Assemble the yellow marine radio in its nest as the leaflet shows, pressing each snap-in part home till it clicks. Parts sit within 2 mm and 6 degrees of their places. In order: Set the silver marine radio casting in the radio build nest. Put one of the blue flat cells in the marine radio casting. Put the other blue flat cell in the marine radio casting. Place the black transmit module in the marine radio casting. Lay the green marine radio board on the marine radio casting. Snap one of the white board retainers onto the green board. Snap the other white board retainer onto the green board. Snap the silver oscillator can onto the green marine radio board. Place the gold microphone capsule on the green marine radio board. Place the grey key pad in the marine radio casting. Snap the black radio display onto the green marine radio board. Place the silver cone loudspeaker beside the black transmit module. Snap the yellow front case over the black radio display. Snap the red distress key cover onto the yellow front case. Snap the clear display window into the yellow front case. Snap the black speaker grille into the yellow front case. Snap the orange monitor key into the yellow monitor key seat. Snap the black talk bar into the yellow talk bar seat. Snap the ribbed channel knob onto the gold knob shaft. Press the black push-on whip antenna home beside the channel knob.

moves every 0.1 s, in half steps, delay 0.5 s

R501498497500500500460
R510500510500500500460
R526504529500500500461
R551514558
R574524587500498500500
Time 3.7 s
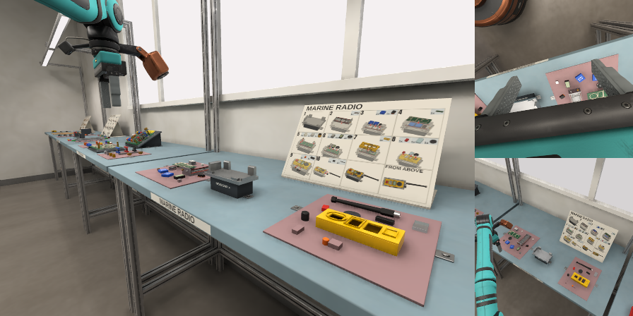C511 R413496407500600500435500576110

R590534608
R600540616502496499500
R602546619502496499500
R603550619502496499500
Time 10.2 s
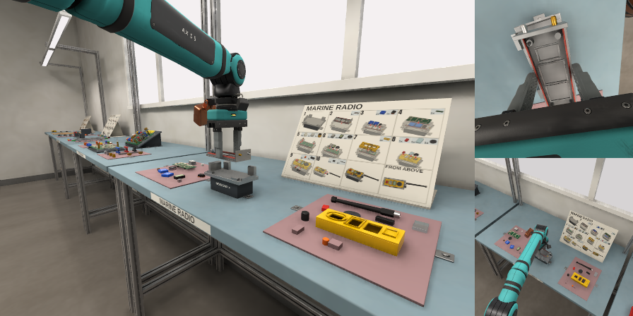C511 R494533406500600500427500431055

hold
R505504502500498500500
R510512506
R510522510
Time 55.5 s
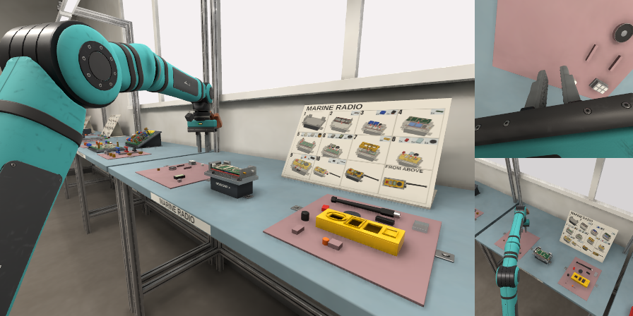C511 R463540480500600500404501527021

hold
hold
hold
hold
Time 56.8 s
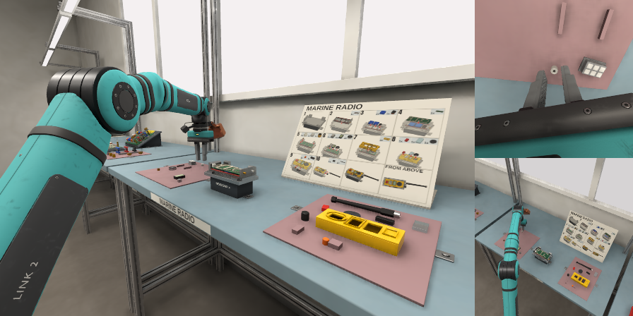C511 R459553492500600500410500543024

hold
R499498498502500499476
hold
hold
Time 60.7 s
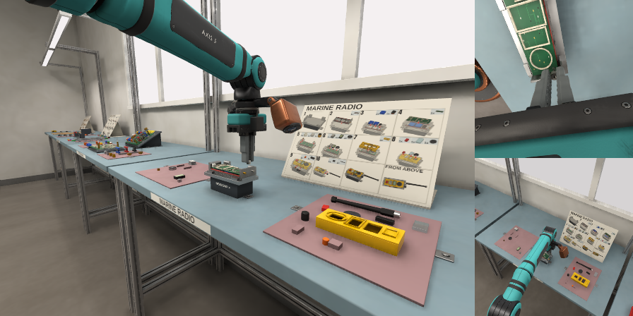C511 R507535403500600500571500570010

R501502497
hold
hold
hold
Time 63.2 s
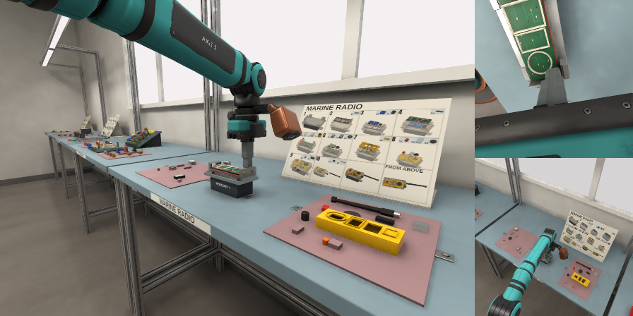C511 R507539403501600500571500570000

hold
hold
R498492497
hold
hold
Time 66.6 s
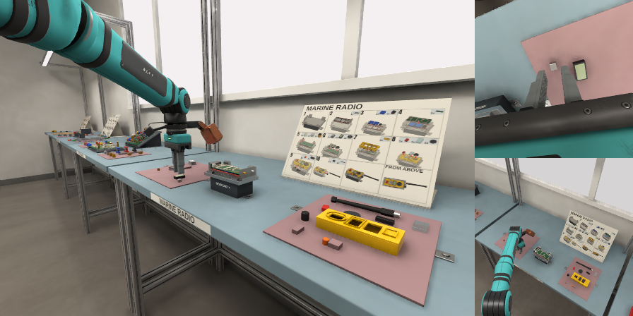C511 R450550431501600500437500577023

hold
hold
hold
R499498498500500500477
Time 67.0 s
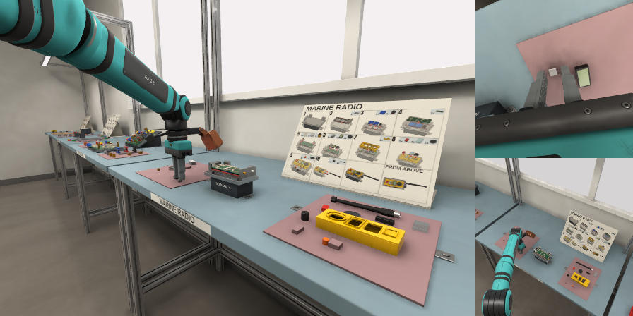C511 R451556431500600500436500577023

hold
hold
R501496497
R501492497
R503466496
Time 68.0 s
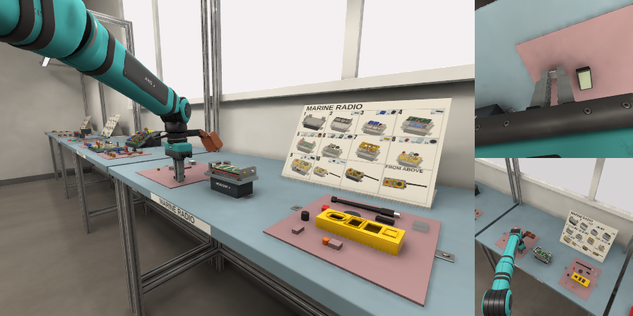C511 R451556431500600500436500577011

R640432447500492500500
R635456450500492500500
R612480455
R591498465499494498500
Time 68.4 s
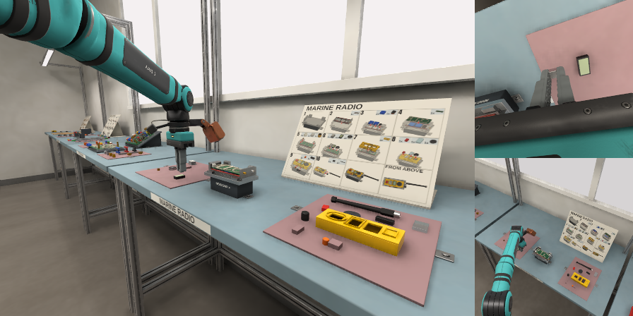C511 R456543429500600500434500576011

R561510475
R537518484
hold
hold
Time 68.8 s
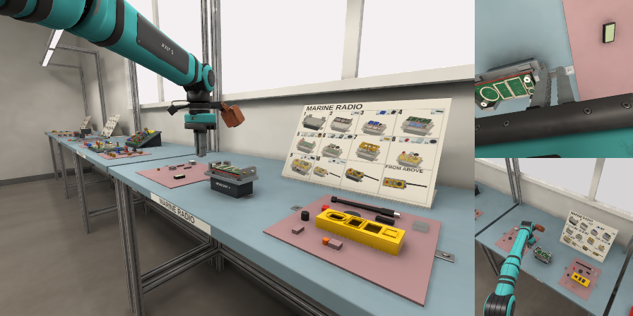C511 R476532422499600500431499573011

R503502496
hold
hold
hold
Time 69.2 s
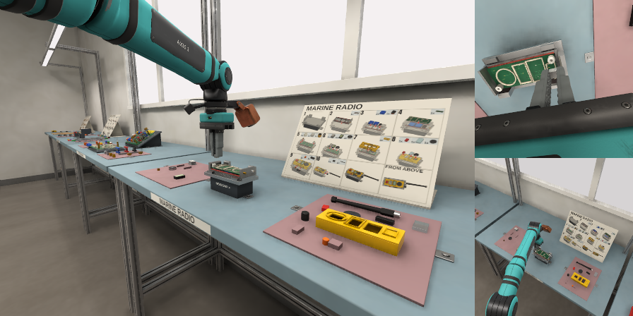C511 R485534418500600500430500571011

R499508498
R498518497
R498524497
R498522497
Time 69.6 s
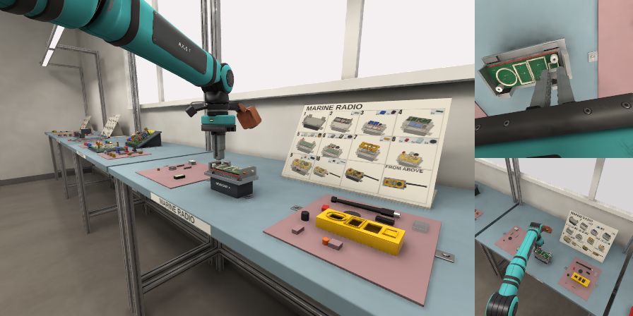C511 R486535418500600500430500571011

R501518497
R501516497
R501518497
R501524497
R499522498
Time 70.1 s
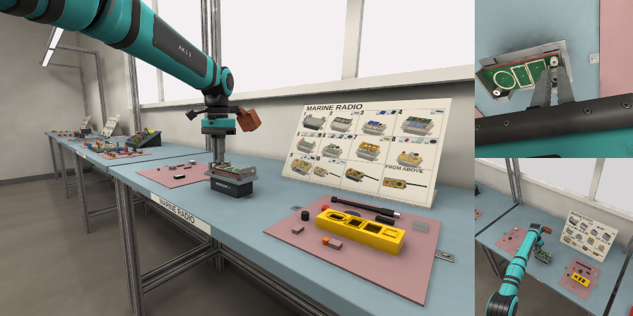C511 R485538418500600500430500571011

R498520497
R498514497
R498508497
R498500497
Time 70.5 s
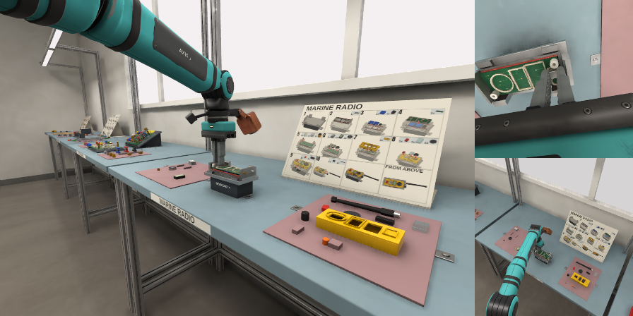C511 R486540418500600500430500571011

R498496497
R498494497
hold
hold
hold
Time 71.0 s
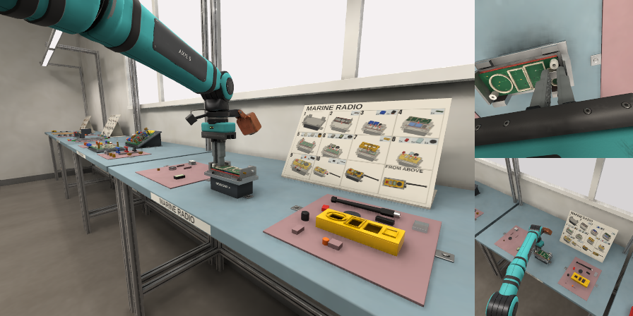C511 R486540418500600500430500571011

R500496496500500500510
R500496496500500500503
R494484501
R488460507
R469450522
R434448551
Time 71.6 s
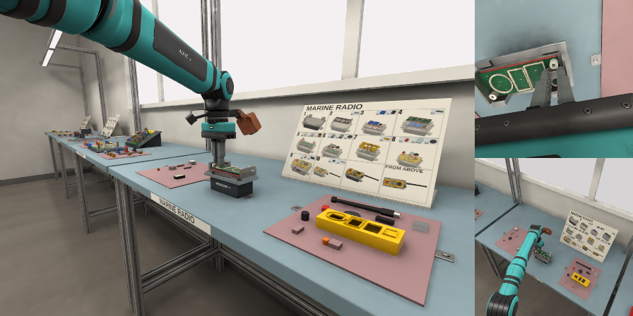C511 R486540418500600500430500571011

R401466577
R382490592
R372502599
R369506601
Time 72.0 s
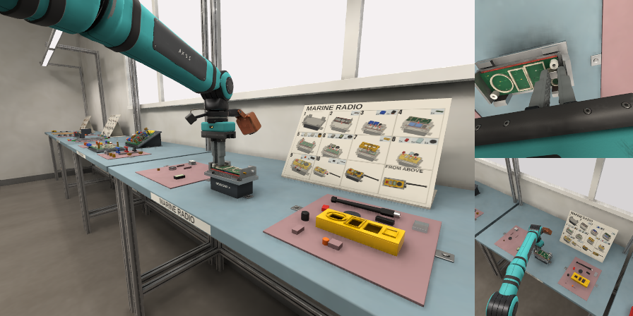C511 R485539418501600499430501571013

R368510600
R368514600
R368518600
R369520601
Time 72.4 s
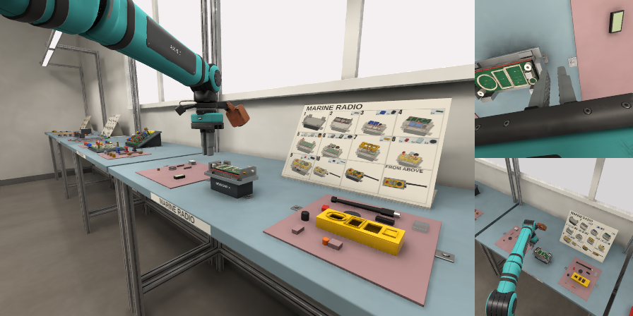C511 R472534429501600500430501571014

R369524601
R369526601
R377530595
R389534583
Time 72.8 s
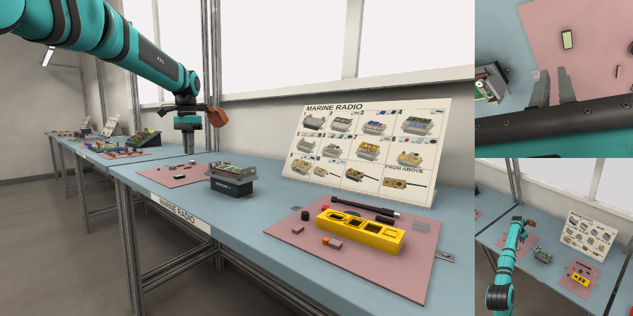C511 R453535445501600499430501571014

R408536568
R430538551
R452538534
R472534520
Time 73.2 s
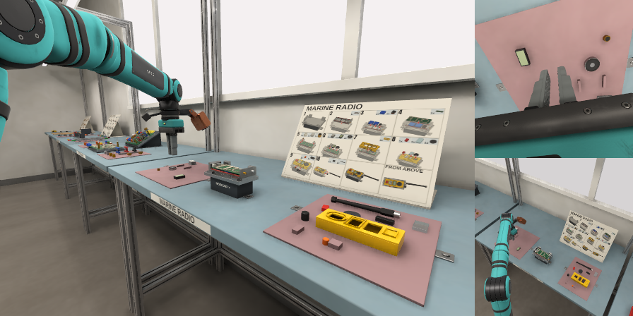C511 R433539461501600499430501571014

R486524508
hold
hold
R499500498
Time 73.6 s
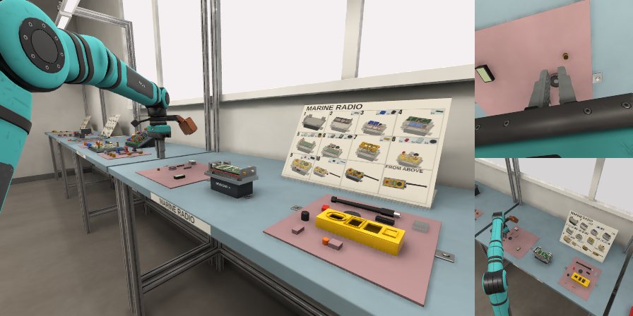C511 R420545471501600500430501571014

hold
hold
hold
R501504497500500500508
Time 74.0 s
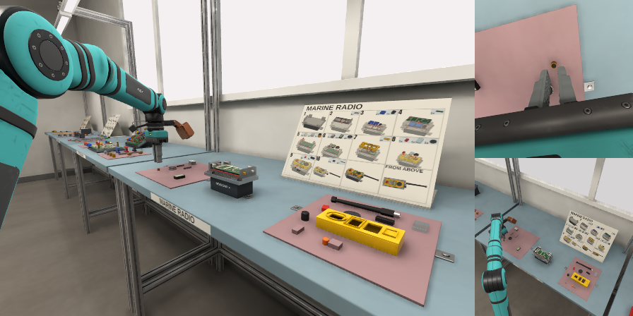C511 R417549473500600500430501571014

R503512496
R503522496
R503528496
R501530497
R501528497
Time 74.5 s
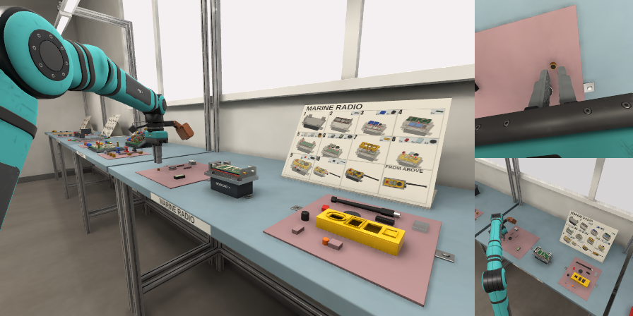C511 R417550473500600500430500571017

R499520498
hold
hold
hold
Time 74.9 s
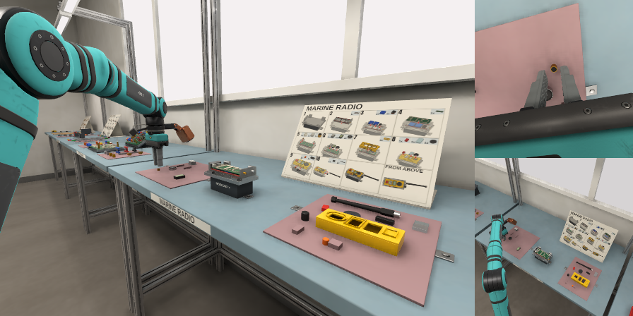C511 R418554473500600500430501571022

hold
R501496497501500502478
hold
hold
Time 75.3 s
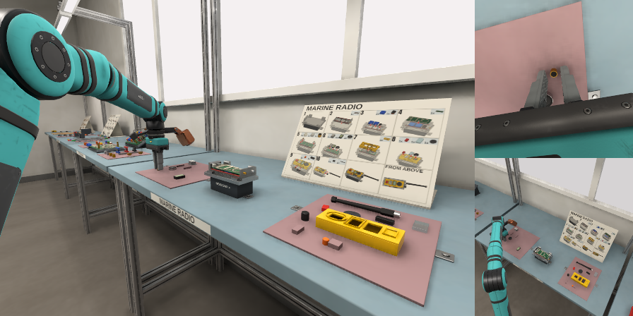C511 R417556473500600500430501571022

hold
hold
hold
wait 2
R501492497
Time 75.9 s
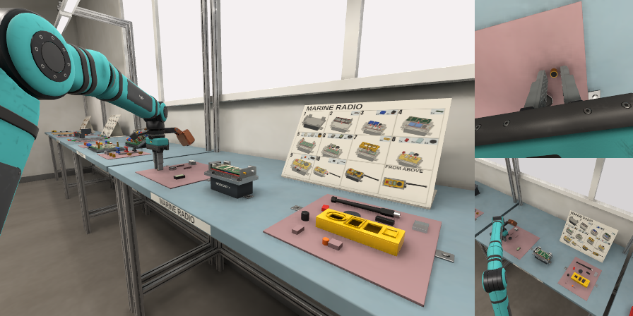C511 R418556473500600500430500571022

R503470496
R510442490
R534416471
R564402450
R595408428
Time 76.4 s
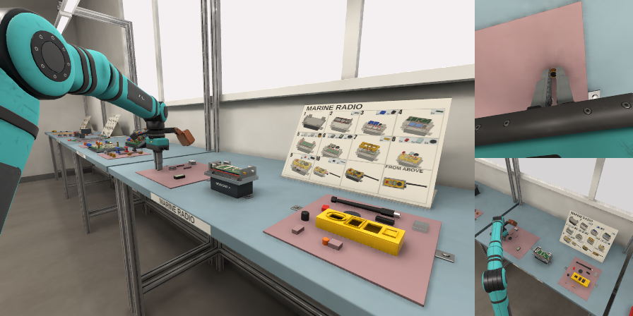C511 R418556473500600500430500571009

R615420415
R626440406
R633452402499500498500
R636462398
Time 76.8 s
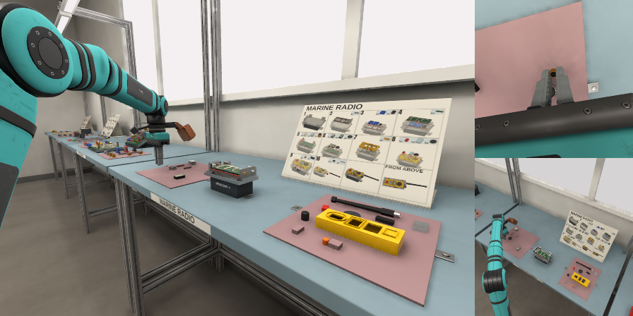C511 R421547471500600500430500571009

R637468397
R637476397
R639478396
R640484398
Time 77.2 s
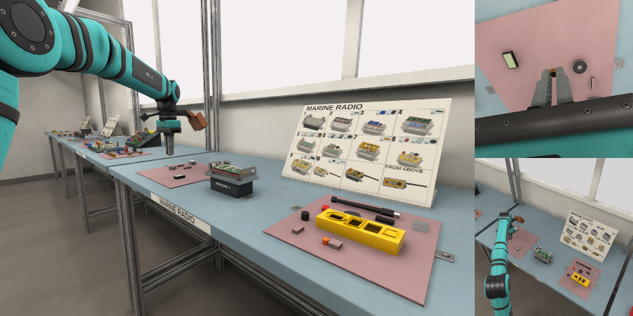C511 R439537458499600500430499571009

R638488399
R628492405
R613498416
R591502430
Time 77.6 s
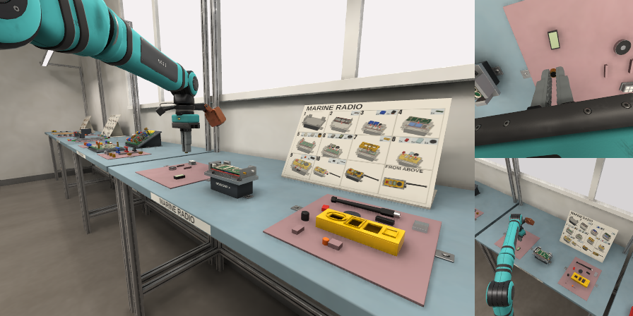C511 R459533443499600500430500571009

R572508444
R549514461
R529516474
R515512487
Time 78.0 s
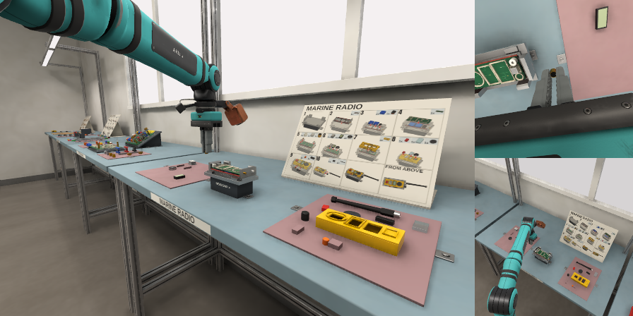C511 R479532429499600500430500571009

hold
hold
hold
hold
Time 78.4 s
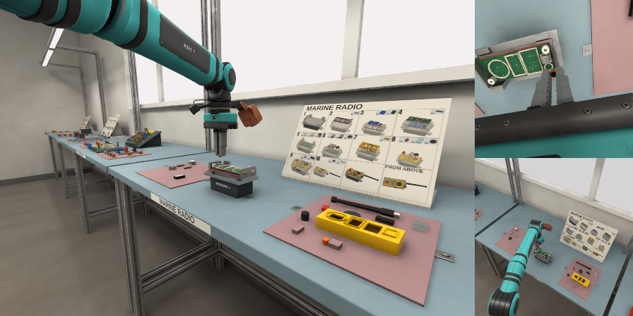C511 R488534422500600500430500571009

R501508497
R501516497
R501522497
R498522497
R498520497
R499516498
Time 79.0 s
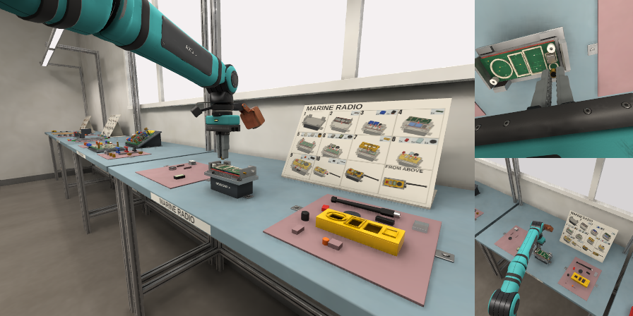C511 R489535421500600500430500571009

hold
R501504497
hold
hold
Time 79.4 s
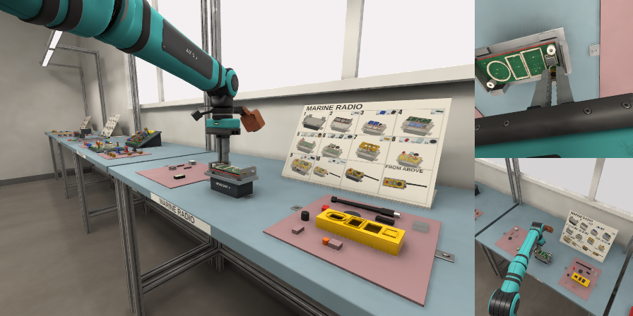C511 R489539421500600500430500571009

R501500497500500500510
R501500497500500500504
hold
hold
R499492498
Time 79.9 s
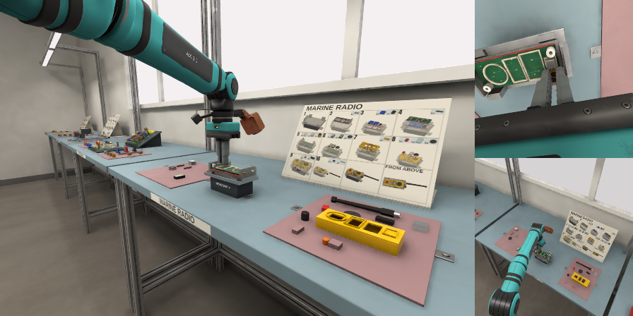C511 R489540421500600500430500571009

R498478497
R498472497
R498474497
hold
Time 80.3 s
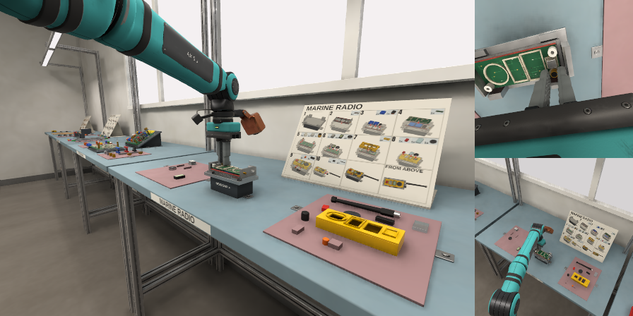C511 R489540421500600500430500571013

hold
hold
hold
R491486517502502499532
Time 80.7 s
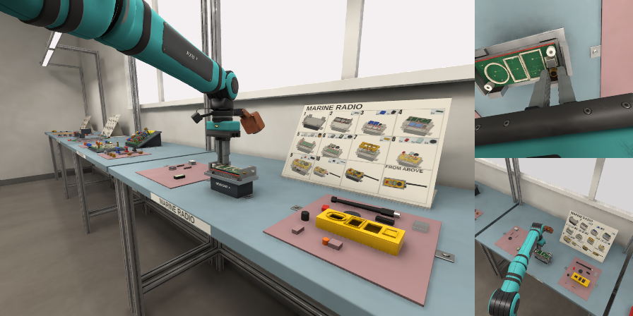C511 R489538421500600500430500571013

R479476540
R458474576500504500500
R441482607500506500500
R428492630500508500500
R423500640500508500500
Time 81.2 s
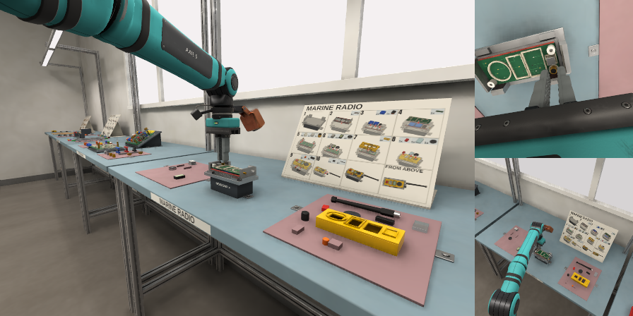C511 R489537421500600500430500571013

R420504644500508500500
R421506645501508502500
R421510645501510502500
R421512645501510502500
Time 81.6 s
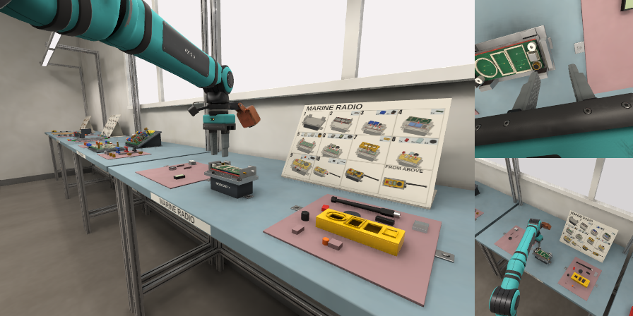C511 R483534433500600500431500573045

R418516645
R420518644502508499500
R420522644502508499500
R423526640502510499500
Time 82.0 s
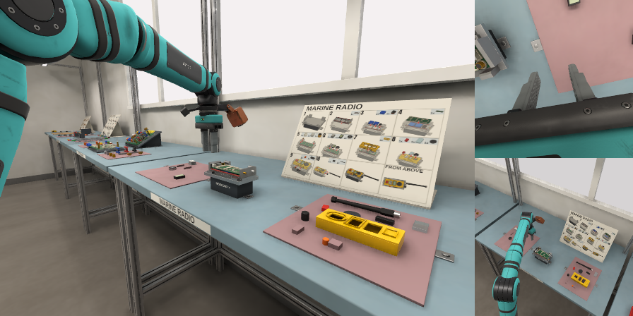C511 R472535454501600499434501576045

R430532629501508502500
R437536611501506502500
R451540585501504502500
R465542561
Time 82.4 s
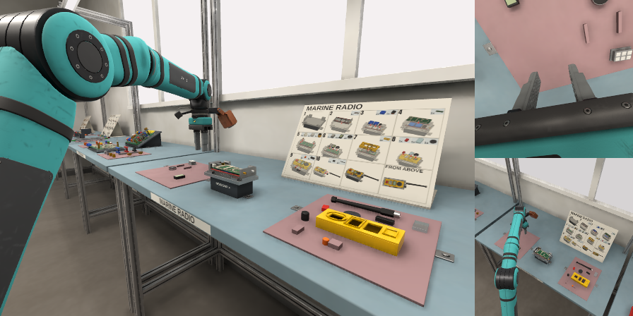C511 R460537476501600500438501578045

R478538535
R489530518
R496518505
hold
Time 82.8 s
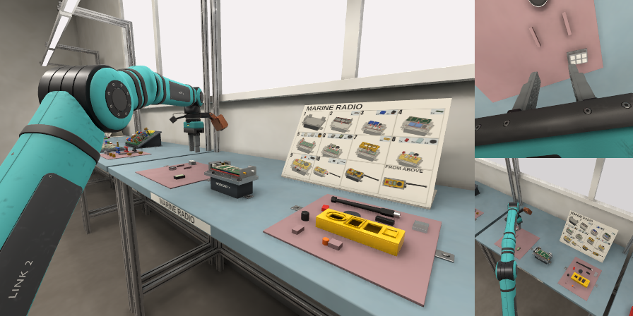C511 R450542496500600500441501581045

hold
hold
hold
R499516498
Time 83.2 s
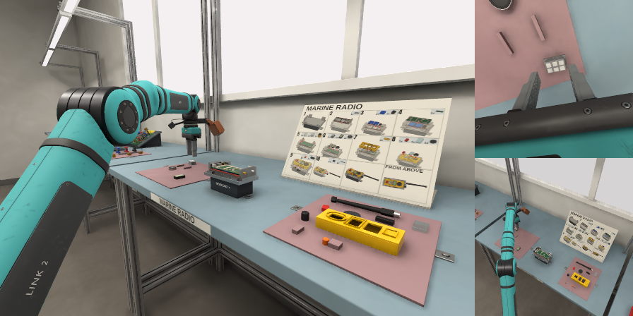C511 R447548502500600500442500581045

R499532498500502500500
R499542498
R501536497
R501522497
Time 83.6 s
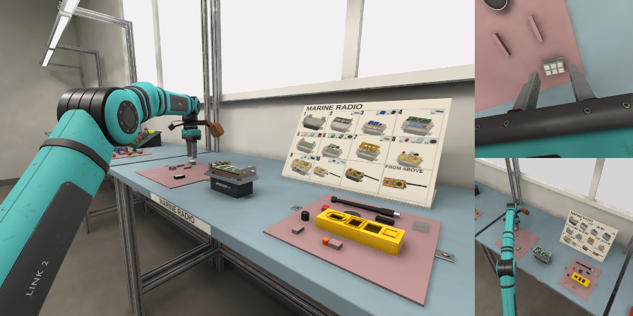C511 R446549502500600500442500581045

hold
hold
hold
hold
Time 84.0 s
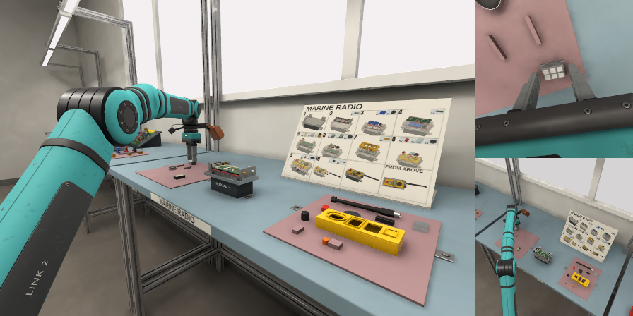C511 R446555503500600500442500582045

R498496497500500500476
hold
hold
hold
R502480495500502500500
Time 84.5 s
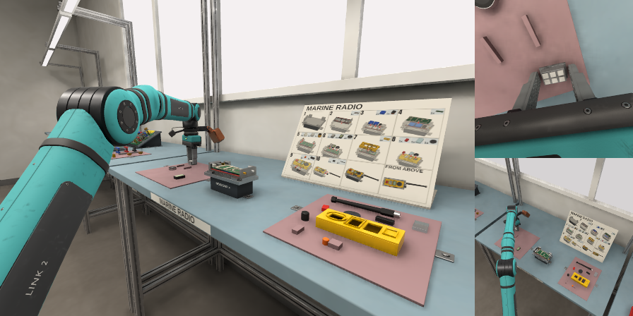C511 R447556502500600500443500582045

R504452491500506500500
R516424468502520499500
R534402430502540499500
R554402392502558499500
R568412361500568500500
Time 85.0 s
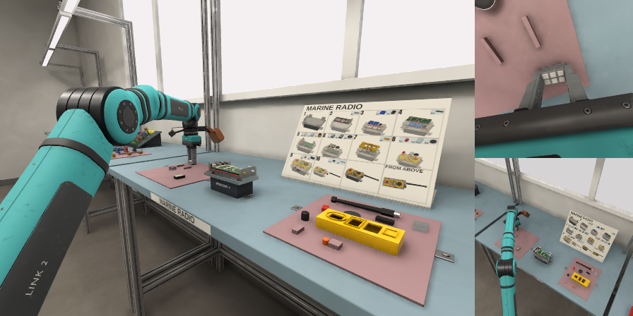C511 R446556502500600500443500582033

R577432344500574500500
R580450336498576501500
R582460332500578500500
R583468329497580499500
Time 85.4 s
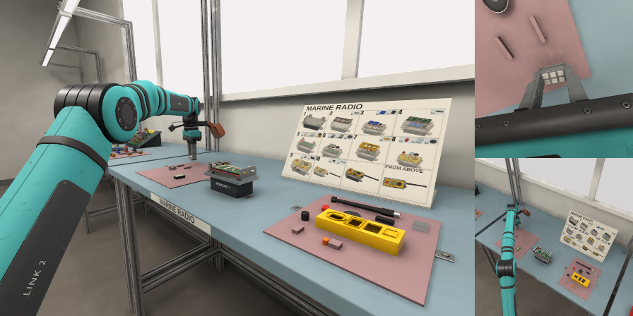C511 R449547498500600500452500588033

R585472328499580498500
R586478327497580499500
R586482327499578498500
R586486327497576499500
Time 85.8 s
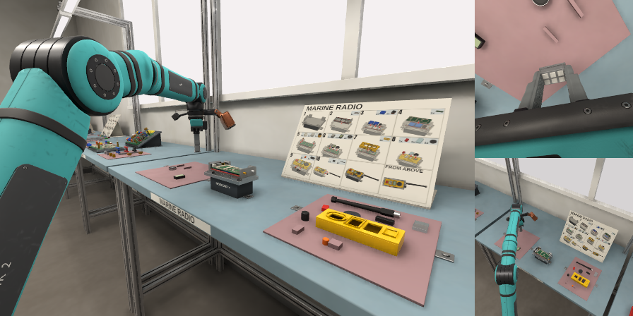C511 R460537475500600501488499599033

R581490335497570499500
R573496349497562499500
R563500371500550500500
R551506395499536498500
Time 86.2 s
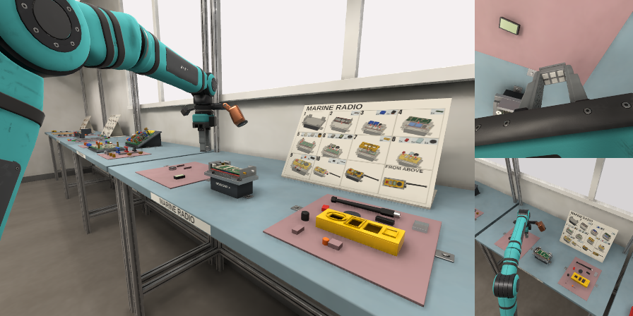C511 R472533450500600500529500596033

R537510424500522500500
R524516450
R513516470
hold
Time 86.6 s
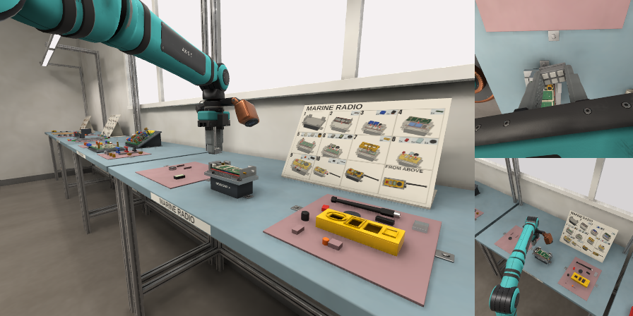C511 R484532426500600500561500579033

hold
hold
hold
R501506497
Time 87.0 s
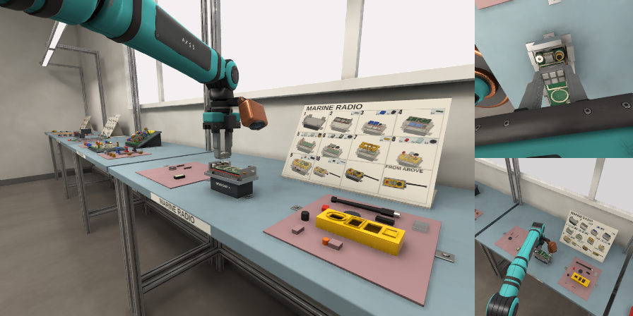C511 R490534415500600500571500571033

R501516497500502500500
R501522497
R502524499
R499520498
R499516498
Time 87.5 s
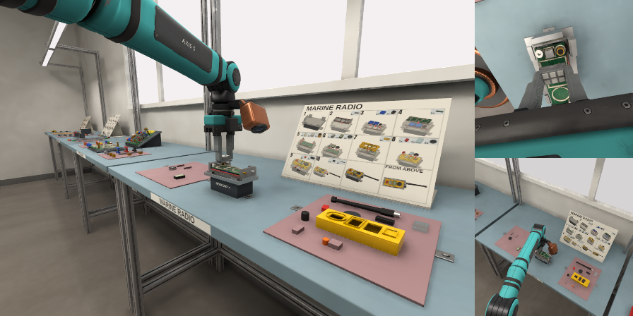C511 R490535414500600500571500570033

hold
hold
hold
hold
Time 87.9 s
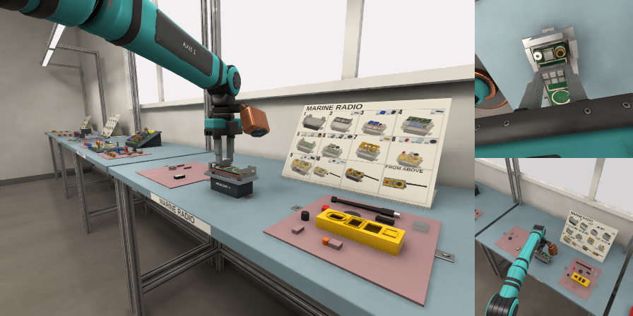C511 R490538414500600500572500570033

R501500497500500500511
hold
hold
hold
